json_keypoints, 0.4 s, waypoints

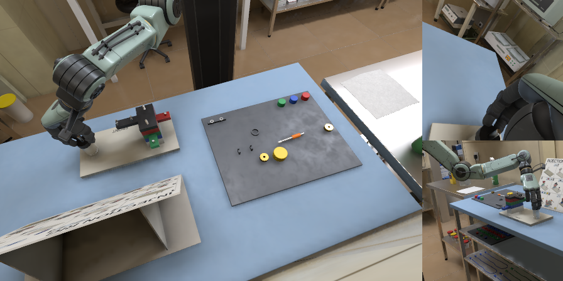R 690 -203 87, 1 -1 -100, -1 -100 1, 26, tips 11 34 148, 32 77 149, 9 80 150, -13 52 68. Base. Camera 936 246 600, -51 -14 -85, -20 98 -4
{"arm": {"points": [689.3, -201.5, 206.7, 690.3, -179.7, 86.5, 689.7, -225.4, 86.9], "thumb": [10.9, 33.7, 147.6], "index": [31.5, 77.3, 149.3], "middle": [8.6, 79.7, 149.6], "ring": [-13.4, 52.1, 67.5]}, "base": [0.0, 0.0, 0.000]}

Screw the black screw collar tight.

{"arm": {"points": [689.7, -201.5, 204.8, 689.4, -177.1, 84.9, 689.3, -225.2, 84.7], "thumb": [10.9, 32.6, 147.6], "index": [31.6, 78.4, 149.3], "middle": [8.5, 80.8, 149.6], "ring": [-13.3, 52.2, 67.6]}}
